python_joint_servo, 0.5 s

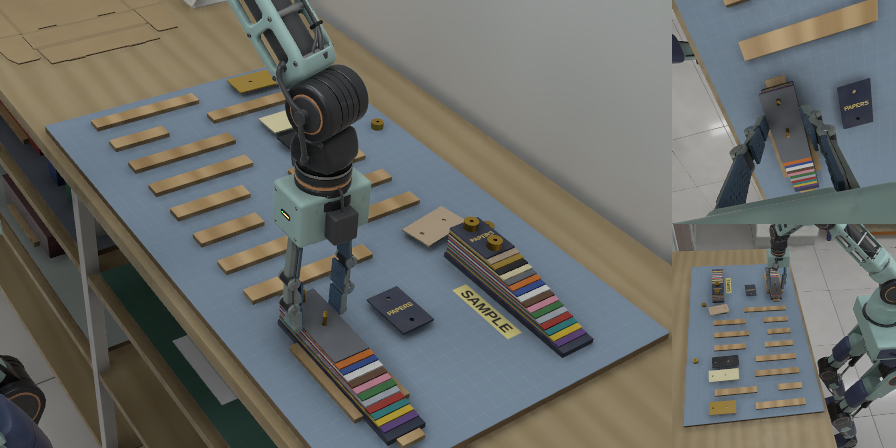R joints 15 47 -37 102 39 44 17, 395 -341 68, 0 0 -100, 100 1 0, 51. Torso joints 396. Base. Camera -142 -1113 894, 47 65 -60, 83 -55 5
arm.servo_j([0.264, 0.813, -0.654, 1.789, 0.682, 0.776, 0.291])
arm.gripper.move(0.051)
torso.move(0.396)
base.move(0.000, 0.000, 0.000)

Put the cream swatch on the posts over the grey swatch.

arm.servo_j([0.257, 0.800, -0.663, 1.790, 0.672, 0.787, 0.298])
arm.gripper.move(0.055)
